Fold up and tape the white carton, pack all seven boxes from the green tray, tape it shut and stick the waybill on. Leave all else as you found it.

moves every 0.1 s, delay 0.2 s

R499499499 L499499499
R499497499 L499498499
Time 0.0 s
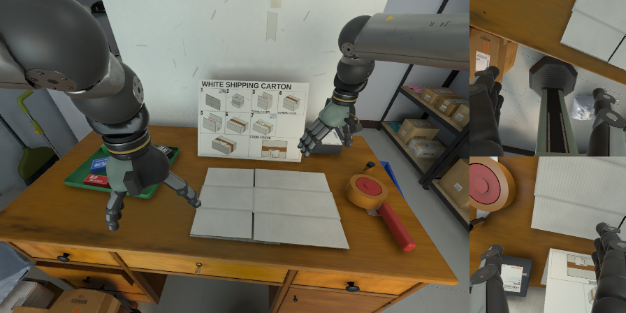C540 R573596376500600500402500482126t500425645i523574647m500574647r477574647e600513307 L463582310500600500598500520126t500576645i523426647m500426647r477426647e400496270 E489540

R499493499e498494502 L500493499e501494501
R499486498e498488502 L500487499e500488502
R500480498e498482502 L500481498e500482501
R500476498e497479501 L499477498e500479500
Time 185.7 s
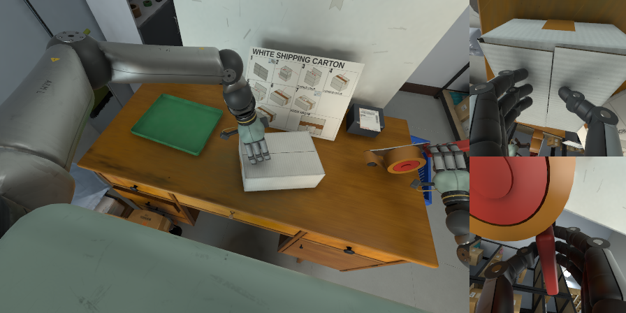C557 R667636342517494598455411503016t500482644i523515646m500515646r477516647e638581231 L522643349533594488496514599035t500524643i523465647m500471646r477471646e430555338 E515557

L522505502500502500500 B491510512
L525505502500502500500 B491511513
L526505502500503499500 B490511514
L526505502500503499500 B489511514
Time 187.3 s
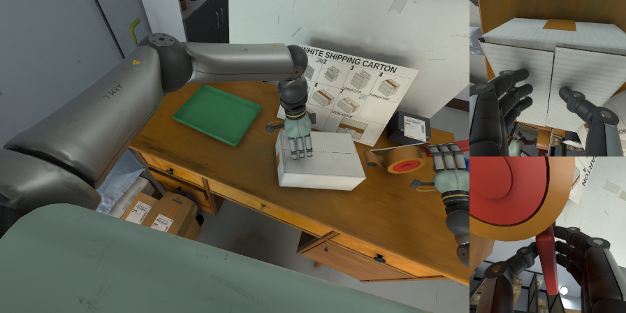C557 R667636342517494598455411503016t500482644i523515646m500515646r477516647e638581231 L557642353532593484509514599036t500525643i523466647m500471646r477471646e467555336 E515557

hold
R496509501501500501500 L499503499
R492518503502501502500 L499505499
R484517504 L499507500
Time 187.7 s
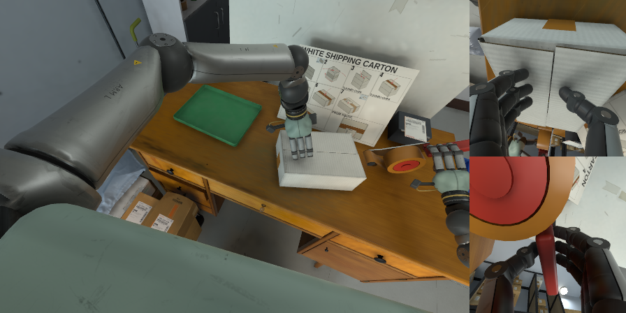C557 R667636342517494598455411502016t500482644i523515646m500515646r477516647e637583232 L557642352532594484509514599036t500525643i523466647m500471646r477471646e468555336 E515557

R479508503501500502500
R479502501
R484500501500500502500
R493503500500500508500
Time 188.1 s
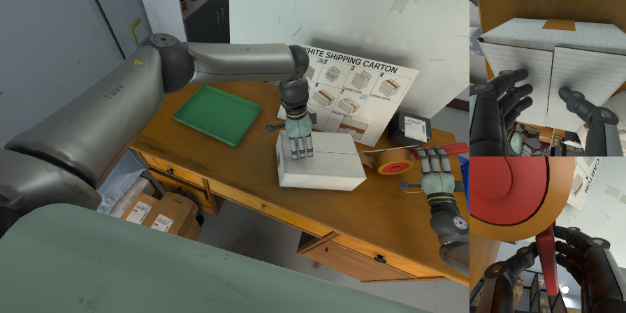C557 R660643343518492598456410501016t500482644i523515646m500515646r477516647e635588234 L558643353531594484509514599036t500525643i523465647m500471646r477471646e468555336 E515557

R498508500501499516500i500488495m500485494r500481492
R500514500501499522500
R500514500501499524500
R498503499i500490496r500478491e501498500
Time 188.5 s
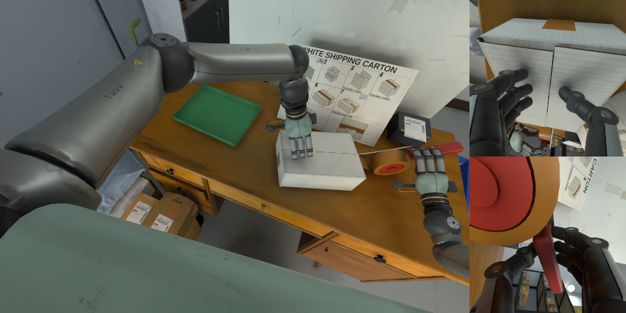C557 R660644344519493598465406500016t500481645i523512645m500515646r477518647e634589233 L557643353531594484509514599036t500525643i523465647m500471646r477471646e468555336 E515557

R494488500500499502500e507485498
R490469501499499490500
R486457501499499481500
R481447501499500474500
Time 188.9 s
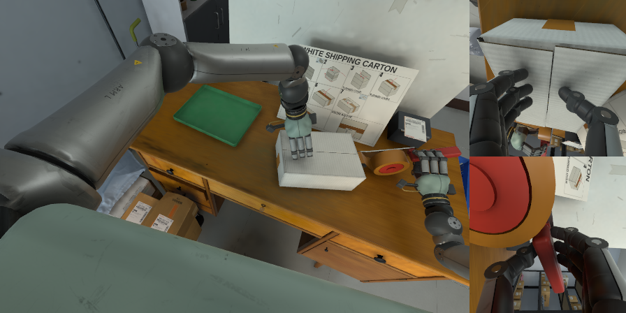C557 R661643343520496598479402500016t500481645i523512645m500515646r477518647e636584232 L557642353531594484508514599035t500524643i523465647m500471646r477471646e468555336 E515557

R476444502498500470500
R470443502498499468500
R465447502498499468500
R458455502499500469500
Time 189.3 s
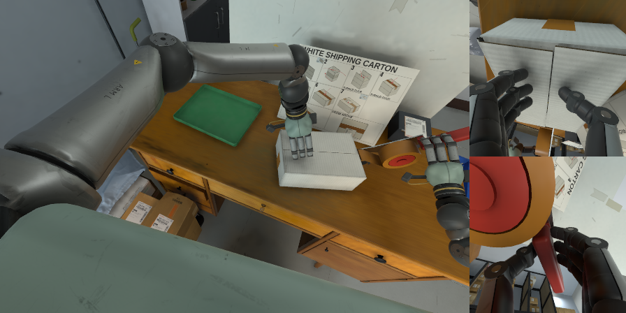C557 R653622344517491598440420503016t500481645i523512645m500515646r477518647e642571224 L557642353531594484509514599035t500524643i523465647m500471646r477471646e468555336 E515557

R452462503499499469500e503486496
R448470503498499468500
R446476503498500468500
R448482503499500471500
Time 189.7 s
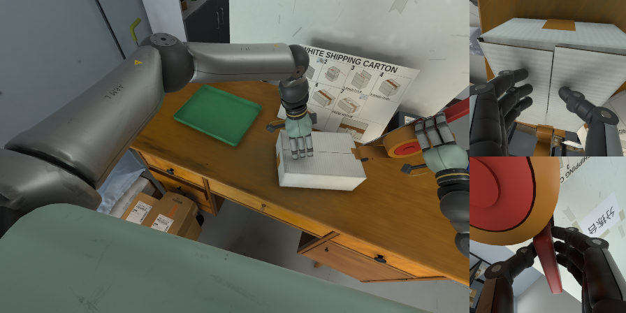C557 R634604345511487599409458505016t500481645i523512645m500515646r477517647e643564221 L557642353531594484509514599036t500525643i523465647m500471646r477471646e468555336 E515557

R453486503499500475500
R465492502499500484500
R477497501500500492500
R488500500500500497500
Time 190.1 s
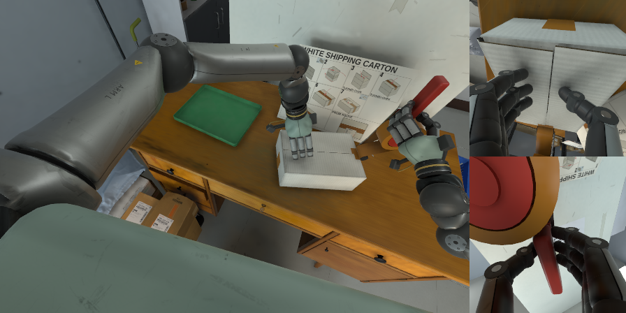C557 R616597347506487599400495506016t500481645i523512645m500515646r477517647e643566224 L558642353531594484509514599036t500525643i523465647m500471646r477471646e468555336 E515557

hold
hold
hold
hold
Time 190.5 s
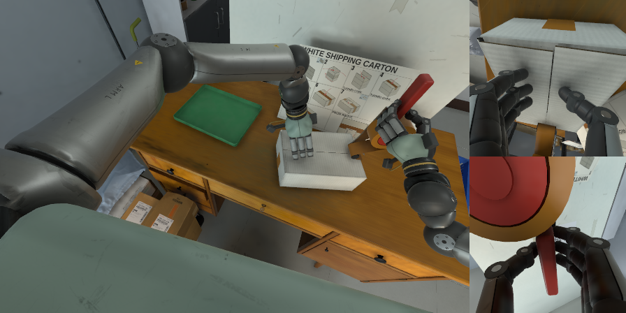C557 R610597347505487599400502506016t500482645i523515646m500515646r477516646e643567226 L558642353531594484509514599036t500525643i523465647m500471646r477471646e469555336 E515557

hold
R490500501500500499500
R479501501500500498500e498505513 L499504499
R470501501 L499494499
R465501502 L496482500
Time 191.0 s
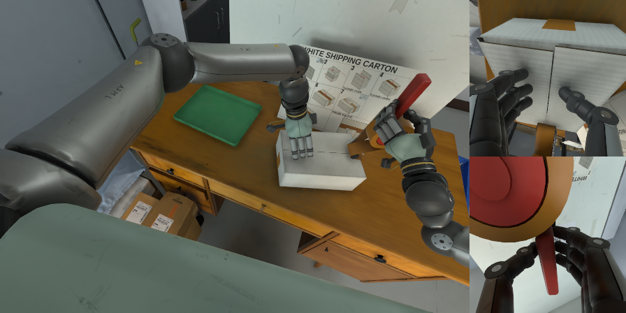C557 R607597347505487599400503506016t500482645i523515646m500515646r477516646e643568227 L558642353531594484508514599036t500525643i523465647m500471646r477471646e469555336 E515557

R462501502 L483469507500500498500t500504501i500504500m500499501
R461501500 L467462513499500497500
R460500500e489518526 L454463519499499497500r500499500
R461500501 L450466522498499497500
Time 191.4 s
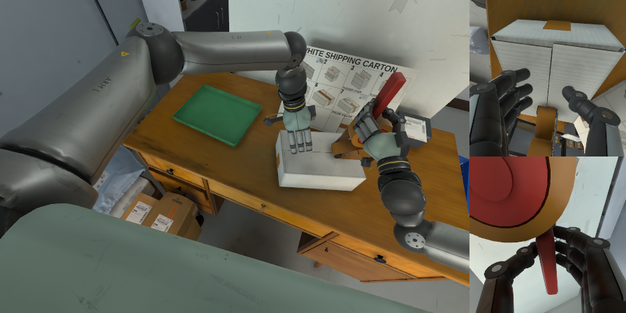C557 R593597348505487599400503506016t500482645i523515646m500515646r477516646e640573234 L553634354533593484509514599042t500530645i523468647m500470647r477471646e463552337 E515557

R462501502e484526521 L448468524498499497500
R463501502e480533514 L449467524498499496500
R463500501e478536510 L449468522498499497500
R463500500e475537508 L448468522499499497500
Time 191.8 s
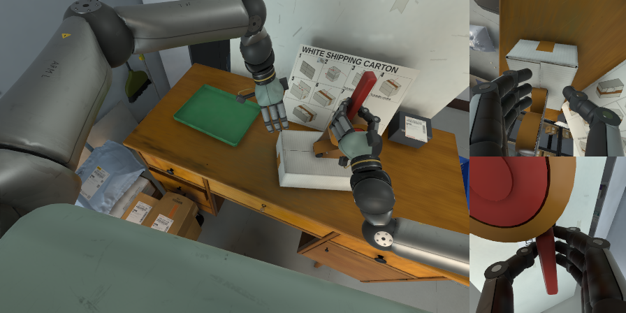C557 R577597349505487599400504505016t500482645i523515646m500515646r477516646e635582244 L532619364538591483507516598043t500531645i523470647m500470647r477470646e443544339 E515557

R463500501e472538506 L448468523499499497500e470476492
R463500501e468538504 L449468523498500497500e476472491
R463500501e465538502 L450469522498499497500e482471490
R465500501500500499500e464535501 L454471521498499497500e487476491
